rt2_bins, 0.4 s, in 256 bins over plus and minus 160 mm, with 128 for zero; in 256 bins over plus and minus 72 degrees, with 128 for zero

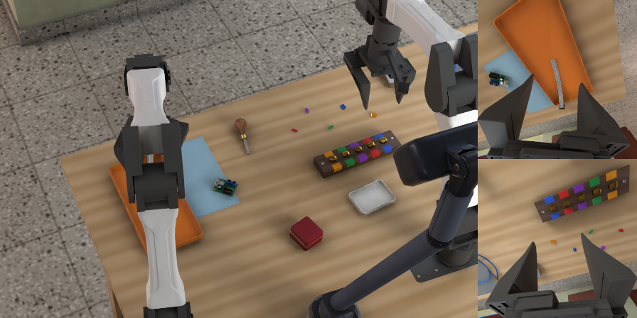R 399 -294 114, -8 4 -100, 7 100 4, 75. L 391 237 95, -3 0 -100, 57 82 -2, 75. Camera -565 448 1371, 57 -24 -78, -36 -93 3

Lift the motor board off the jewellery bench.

0 128 128 128 128 128 128 0 124 82 123 127 127 65 0
